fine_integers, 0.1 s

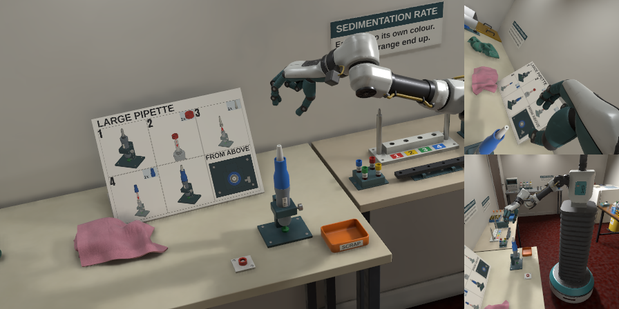R 501 -446 1164, 35 -14 -92, 87 -32 38, 42, tips 15 18 124, 24 75 125, 6 76 125, -10 40 66, -21 39 60. Base. Camera 384 1065 1910, 15 -86 -50, -99 -12 -10
50068,-44602,116351,22977,15976,3048,4247,1499,1794,12414,2362,7522,12520,618,7560,12522,-975,4043,6581,-2112,3920,5965,0,0,0

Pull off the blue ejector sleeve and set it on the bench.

50080,-44324,115095,23355,15723,2986,4259,1514,1759,12426,2366,7527,12518,615,7566,12518,-980,4060,6571,-2078,3878,6028,-7,-2,0
